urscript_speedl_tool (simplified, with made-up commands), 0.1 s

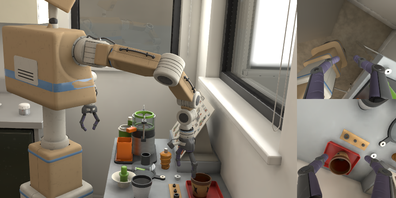R 180 634 1274, 5 100 2, -44 1 90, 96, tips 0 -57 146, 0 56 147. L -325 692 1880, 0 100 0, 87 0 50, 35, tips 0 26 146, 0 -26 146. Base. Camera 1525, 1 26 97, 100 -4 0

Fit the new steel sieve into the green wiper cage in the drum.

right: speedl(in_tool([0.211, 0.103, -0.020, -0.06, 0.03, -0.57]), a=5)
right: rq_move(61)
right: set_thumb([0.000, 0.000, 0.000])
right: set_index([0.000, 0.000, 0.000])
left: speedl(in_tool([0.000, 0.000, 0.000, 0.00, 0.00, 0.00]), a=5)
left: rq_move(184)
left: set_thumb([0.000, 0.000, 0.000])
left: set_index([0.000, 0.000, 0.000])
set_base([0.000, 0.000, 0.00])
